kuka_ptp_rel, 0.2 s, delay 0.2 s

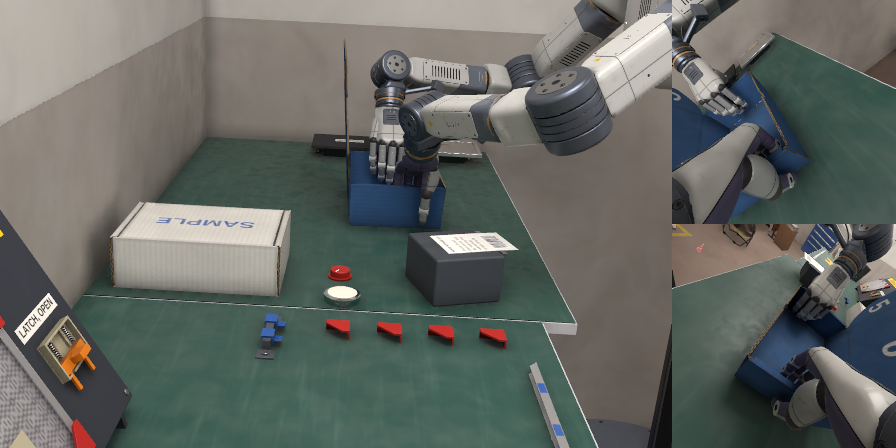R joints 30 27 -26 80 66 -88 -73, 527 -204 36, 1 -10 -100, -4 99 -10, 26, tips 16 32 123, 21 71 126, 4 74 125, -12 71 122, -27 70 109. L joints 55 29 -83 88 80 -53 -40, 479 28 24, 0 10 -99, 2 99 10, 8, tips 15 -33 125, 22 -56 127, 4 -56 125, -12 -56 121, -27 -52 109. Torso joints 772. Camera 615 1524 520, 2 -94 -33, -100 -3 5

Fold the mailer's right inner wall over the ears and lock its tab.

R: PTP_REL {A1 -0.09, A2 0.22, A3 0.10, A4 -0.24, A5 -0.01, A6 0.11, A7 -0.17}
R: GRIP(9.4)
R: SET_middle({middle_x 0.0, middle_y -0.9, middle_z -1.0})
L: PTP_REL {A1 0.02, A2 -0.07, A3 -0.01, A4 -0.08, A5 0.01, A6 -0.03, A7 0.01}
L: GRIP(4.7)
